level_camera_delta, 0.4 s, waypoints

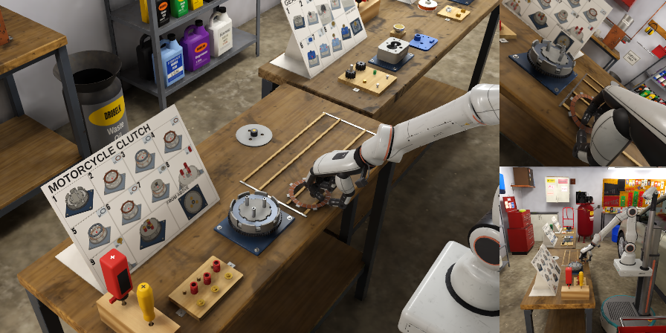R 220 1102 1146, -1 100 0, -83 -1 55, 2, tips 24 48 155, 26 83 156, 9 61 93, -14 58 85, -29 54 80. Base. Camera 1108, 0 65 76, 100 0 0

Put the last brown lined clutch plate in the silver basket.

R493440494500500500498t502512495i502489495m500500501r500500499l502500500 B500500500
